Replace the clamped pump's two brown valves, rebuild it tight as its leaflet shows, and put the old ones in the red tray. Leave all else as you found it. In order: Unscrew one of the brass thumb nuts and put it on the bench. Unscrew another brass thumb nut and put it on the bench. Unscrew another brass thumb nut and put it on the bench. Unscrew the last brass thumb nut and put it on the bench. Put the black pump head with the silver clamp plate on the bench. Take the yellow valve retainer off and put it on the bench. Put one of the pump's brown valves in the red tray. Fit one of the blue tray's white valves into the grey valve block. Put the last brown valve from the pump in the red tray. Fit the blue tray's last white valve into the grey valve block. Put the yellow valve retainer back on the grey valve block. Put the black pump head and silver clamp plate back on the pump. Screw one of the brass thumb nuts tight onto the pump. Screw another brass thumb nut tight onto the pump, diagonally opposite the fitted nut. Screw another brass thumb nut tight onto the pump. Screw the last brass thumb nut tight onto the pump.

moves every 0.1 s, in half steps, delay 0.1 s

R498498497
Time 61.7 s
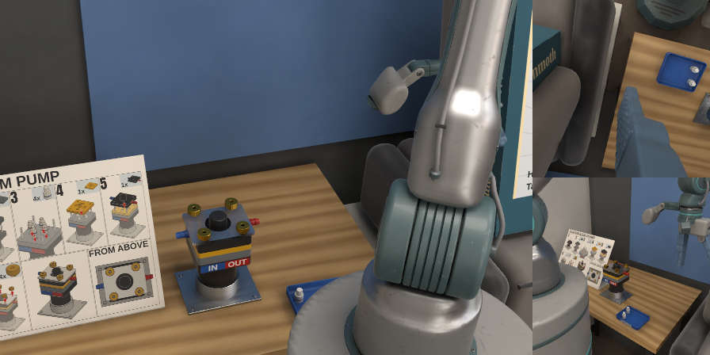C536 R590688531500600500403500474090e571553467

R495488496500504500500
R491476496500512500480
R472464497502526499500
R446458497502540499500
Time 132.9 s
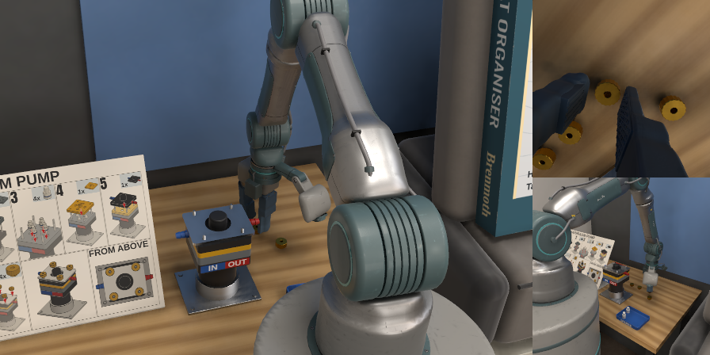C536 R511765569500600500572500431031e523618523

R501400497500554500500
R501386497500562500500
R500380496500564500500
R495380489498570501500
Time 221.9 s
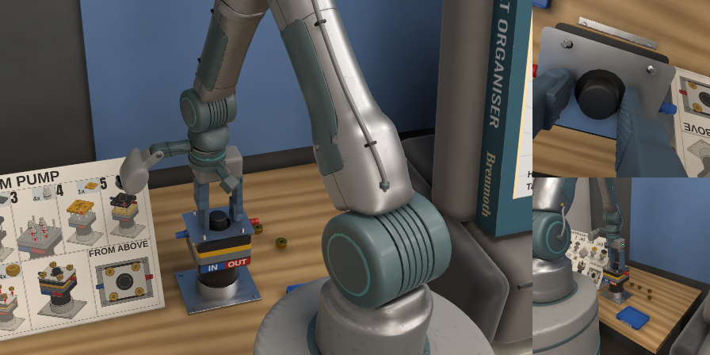C536 R484729527499600500406499467046e510580488

R503502498
hold
R505502497
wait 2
R505488497499502498500
R506472498499504498500
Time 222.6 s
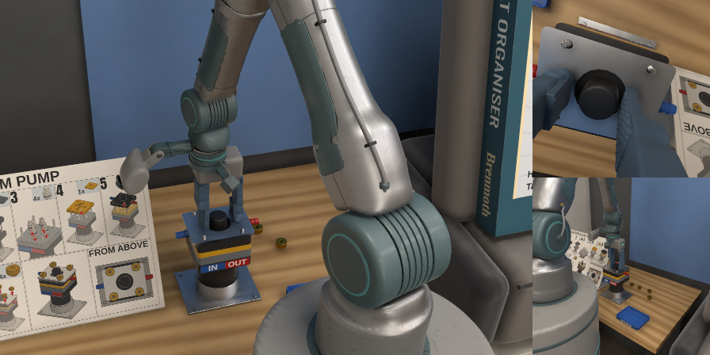C536 R484729526499600500406499467046e510580488

R504458502502512499500
R505452508502522499485
R509460532500534500500
R515470564500544500500
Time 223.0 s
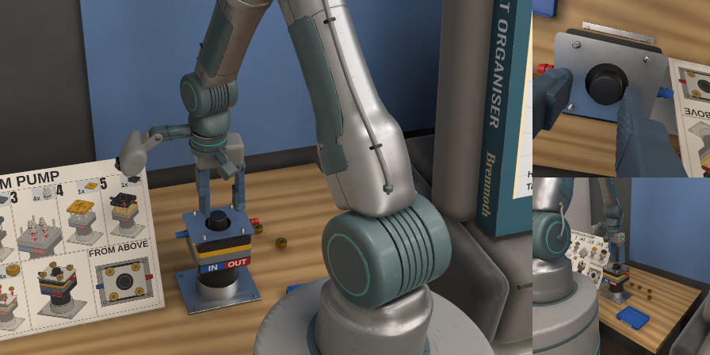C536 R484721528500600500402500479045e513576484

R520484594500554500500
R523494611500560500500
R524512615500566500500
R522534609500570500500
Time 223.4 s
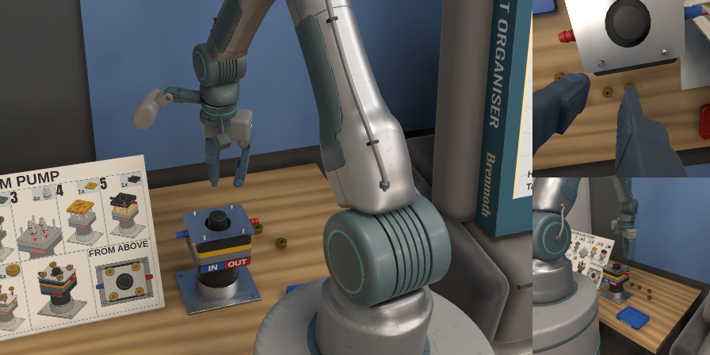C536 R489719552500600499404500527031e516583495

R519566590503574501500
R516592566504576500500
R510610541504574500500
R503616524503568501500
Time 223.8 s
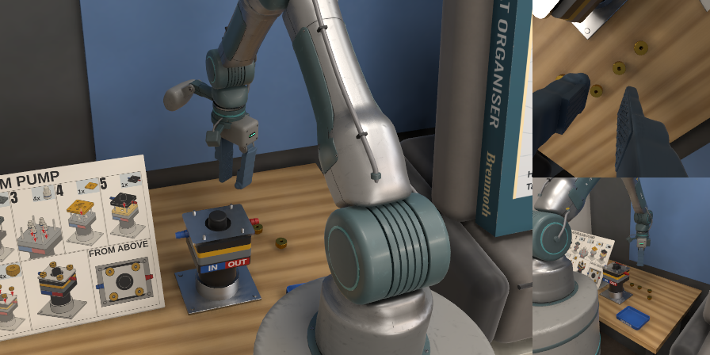C536 R492735567500600499427501569031e516595507

R501612509503558501500
R500598500503548501500
R500570496503534501500
R500544496502520499500
